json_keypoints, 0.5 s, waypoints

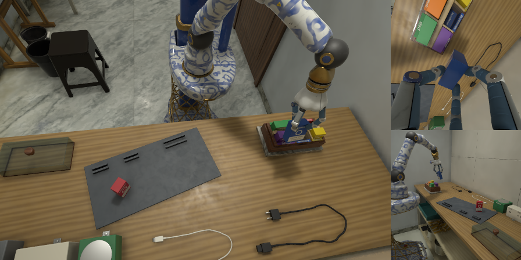R 527 277 1027, 27 7 -96, 96 5 27, 39, tips 0 -31 147, 23 13 146, -22 13 145. Base. Camera 838 -167 1610, -49 12 -87, 14 99 6
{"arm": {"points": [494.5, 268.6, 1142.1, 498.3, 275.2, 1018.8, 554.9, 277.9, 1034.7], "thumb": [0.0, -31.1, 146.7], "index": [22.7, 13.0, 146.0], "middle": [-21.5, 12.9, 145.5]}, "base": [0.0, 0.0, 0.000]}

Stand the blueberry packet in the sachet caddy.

{"arm": {"points": [501.9, 374.9, 1124.0, 480.7, 376.3, 1003.9, 524.4, 376.6, 1004.1], "thumb": [0.0, -22.6, 144.5], "index": [22.5, 8.9, 145.4], "middle": [-20.7, 7.0, 144.1]}, "base": [0.0, -0.1, 0.000]}
